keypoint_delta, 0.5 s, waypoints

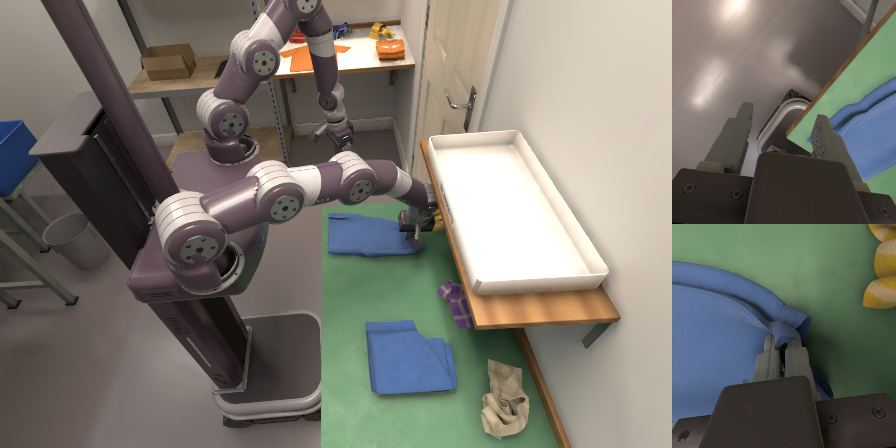R 167 872 751, -7 95 29, 100 6 2, 9. L -28 738 986, 10 99 5, 45 0 -89, 59. Base. Camera 1653, -5 73 68, 100 7 0

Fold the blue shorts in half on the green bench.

R495503499504500500495499500 L501500500 B500500500
